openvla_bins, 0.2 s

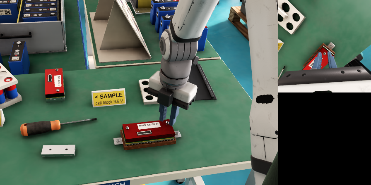R 76 68 838, -5 78 63, 85 37 -39, 18. Camera 630, 5 -78 -62

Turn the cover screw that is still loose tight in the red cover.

128 131 131 128 116 119 42
